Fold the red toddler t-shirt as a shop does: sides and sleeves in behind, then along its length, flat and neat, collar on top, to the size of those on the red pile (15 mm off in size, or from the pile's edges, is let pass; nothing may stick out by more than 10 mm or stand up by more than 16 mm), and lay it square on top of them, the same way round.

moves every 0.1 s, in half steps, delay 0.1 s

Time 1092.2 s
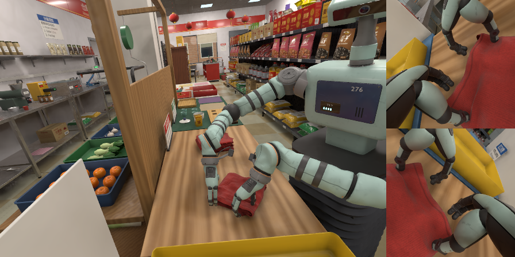C521 R507617379506600507479508403053t513507604i517572606m503572605e540567464 L529617363506600508588491546052t513493605i518429605m504428605e608578326

R503498495 L497496497
R501498494 L497498497
R501498494 L497498497
R501496494500500498500 L498498498
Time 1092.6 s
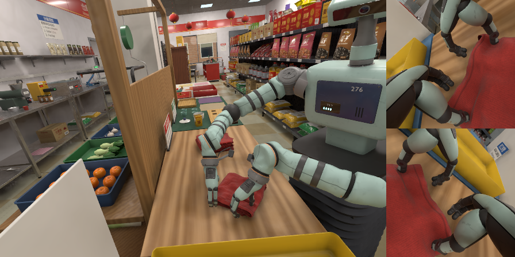C521 R507618378506599508479509403053t513507604i517571605m503572605e540567463 L528618363506600508588491546052t513493605i518429605m504428605e607577326

R501496494 L498498498502500500500
R501498494 L498498498
R501498494 L498496498
L498496498
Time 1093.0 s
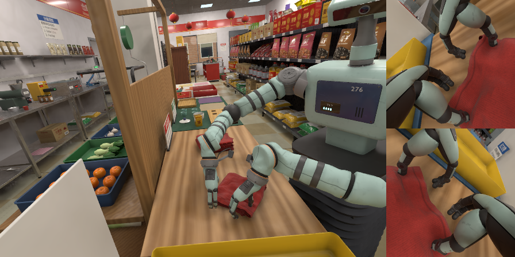C521 R506618377507599508479510403053t513507604i517571605m503572605e540567461 L527618362506599508588491546052t513493605i518429605m504428605e607577326

R503496497 L498498500
R502498498502500500500
R504498501
hold
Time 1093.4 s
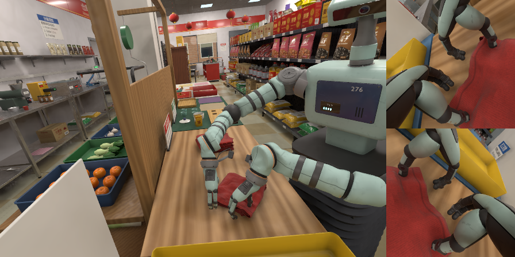C521 R506618376507599509479510403053t513507604i517571605m503572605e539566460 L527618362506599508588491546052t512494605i518429605m504428605e607577327

hold
hold
R502500500t500502500i500499500 L504500501502500498500i500501500
R504504501500502498500t500508500i500495500m500497500 L506504499505500497500t500494499i500505500m500503499
R504506501t500502500i500497500m500498500 L506506499t500498500i500503501m500502500
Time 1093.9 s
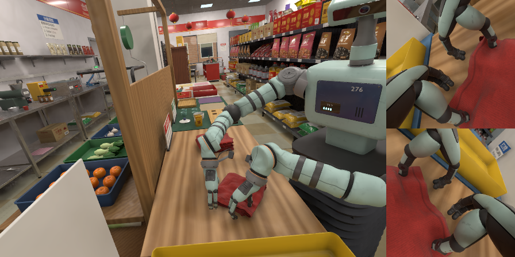C521 R507619377507599509479511403049t513509604i517570605m503571605e540567460 L527618362507599510588489546050t513492605i518430605m504429605e607577327

R504506501502500498500t500506500i500495500m500497500 L504506501502498498500t500496500i500504500m500502500
R503504503t500499500i500501500 L504504501t500499500i500499500m500501500
R502502502i500501500 L504502501502500498500i500499500
R502502502 L504502501
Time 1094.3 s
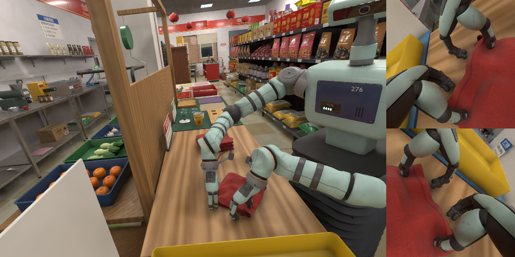C521 R507620377508599510479512403045t513511604i517568605m503569605e540567460 L527620363508599512588487546046t513490604i518432605m504431605e607578327

hold
L504502501m500501501
hold
Rt499499500
Lm499502501
Rm501500500
hold
Rt500502500i500497500m500497500 Lt500497500i500503500m500503500
R503502505500500502500t500505500i500495500m500496500 L506504499498500500500t500495500i500505500m500505500
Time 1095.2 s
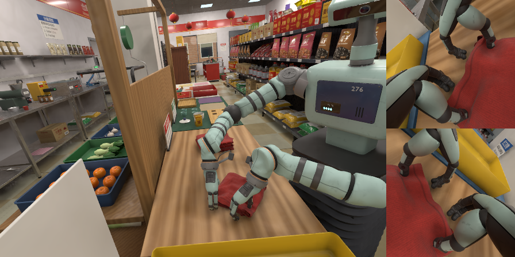C521 R507620377508599510479512403046t513510604i517568605m504569605e540567460 L527620363508599512588488546046t513490604i518431606m503431605e607578327

R504502509497500503500 L508504502496500501500i500505500
R504500509t500503500i500499500m500500501 L507504504t500499500i500501500m500500501
R503500507t500510499i500494500m500497500 L507502504t500493499i500504499m500502500
R503504505t501518496i500488498m500494499 L506502501500500500500t501485497i500510498m500505499
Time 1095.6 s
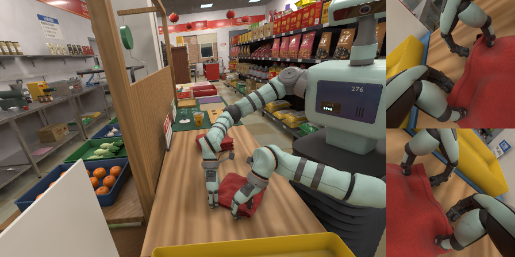C521 R507620378506599509478510403037t513515604i517564605m504566605e540568462 L528620363507599509588489546039t513486604i518436606m503434605e608578327

Rt502523494i500485497m500491498 L504504501t502477494i499515496m500509498
R502504500t501516496i500491498 Lt501483496i499511498m500507499
Rt500505500i500497500m500496500 Lt500494499i500504500
Rt499497502i500501501 Lt499502502i500500501m500501501
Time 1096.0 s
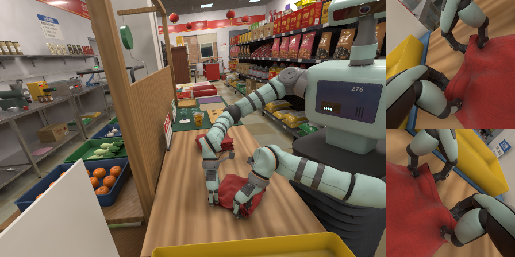C521 R507620379506599509478510403009t514533600i517551603m504558604e540568462 L529621363507599509588489546011t514469601i517448603m503442603e608579327

Rt499496502i500502501 Lt499503502i500499501m500501501
Rt499496502 Lt499504502i500499501
Rt499495502 Lt499505502
Ri500501501m500499501 Lm500501500
Rt499495502i500502501
Rt499495502
Lt499504501
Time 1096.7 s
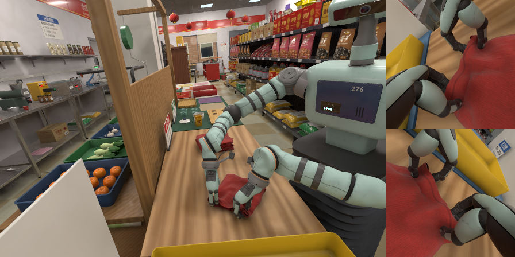C521 R507620378506599509478510403012t513530603i517554605m504556605e540568462 L529620363507599509588489546015t513472603i517446605m503443604e608578327

Rm500499500
Li500499500
R502504502502500498500t500499500i500497499m500497499 L502502500t500500501i500502499m500501500
R502506502505500497500t500507498i500492498m500495498 L502504500504500499500t501491498i500508498m500504499
R502508502507500495500t501516494i500487496m500492497 L502506500507500495500t502483494i500513496m500507498
R502506500510500494500t502518493i499487495m500492497 L502506498508500494500t502480491i500514495m500508497
R500506500510500494500t502517492i499488495m500493497 L502504498508500494500t502481492i499512495m500506498
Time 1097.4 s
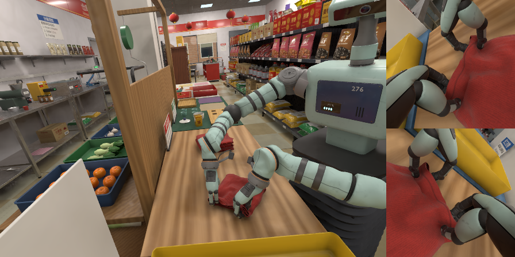C521 R507620379510599514479516404003t514534602i517548604m503551604e540567460 L529621363510599514588485545003t513466602i518451604m503450603e608578327

R500508500508500494500t502517492m500494498 L502506498510500494500i499513495m500504499
R502508502508500494500i500487495 L502506498507500495500
R502506502507500495500t502518492m501494498 L502506498505500495500t503483492i500514495m501505499
R502508502507500497500 L504508501505500495500
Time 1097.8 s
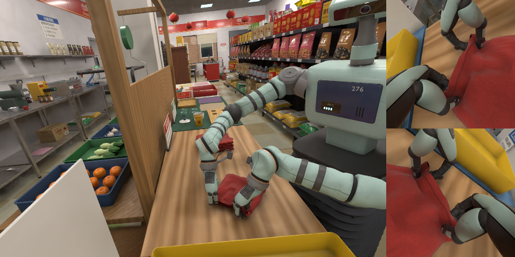C521 R507620379513597518480521404003t513534602i517548604m503550603e539565456 L529621363513597519587480545002t513465602i518451604m503451603e608578326

R501508504505500497500i500486494m501494498 Lt502482492i499515495
Rt502519491m500494498 L504506501502500498500i498515494m500505498
R501506504 Lt502481491
Rm500494498 Lt502480491i497515494m500506498
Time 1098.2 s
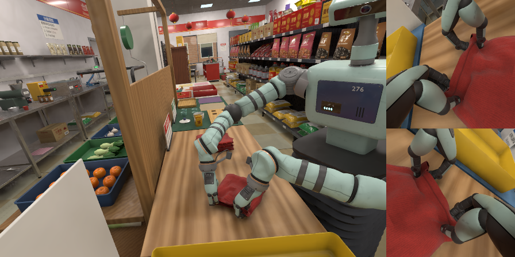C521 R507620379515597521480523405002t514534602i519548604m504549603e539565455 L529621363514597521587478544001t514466602i520452604m504452603e608578326

L503508503
R503508505m500494498
L503506503t502479490m500506498
Li497516493
hold
Lm500506497
